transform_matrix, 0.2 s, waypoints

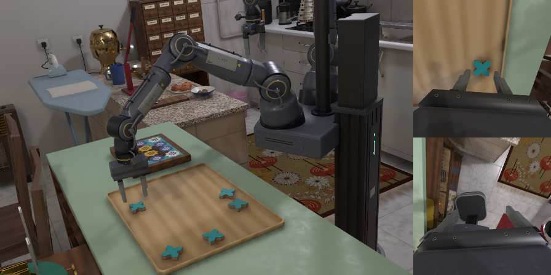R 397 -202 317, 0 0 -100, 0 -100 0, 110. L 257 709 58, 0 0 -100, 47 88 0, 55. Base. Camera -732 1443 694, 62 -69 -36, -77 -63 -11
right matrix: 1.000 -0.001 -0.002 0.397 -0.001 -1.000 0.000 -0.202 -0.002 0.000 -1.000 0.317; gripper: 0.110
left matrix: -0.881 0.472 0.002 0.257 0.472 0.881 0.000 0.709 -0.001 0.001 -1.000 0.058; gripper: 0.055
base: 0.000 0.000 0.000

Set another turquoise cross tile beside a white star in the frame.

right matrix: 1.000 -0.001 -0.001 0.396 -0.001 -1.000 0.000 -0.202 -0.001 0.000 -1.000 0.317
left matrix: -0.881 0.473 0.002 0.256 0.473 0.881 0.002 0.709 -0.001 0.003 -1.000 0.041
base: 0.000 0.000 -0.001
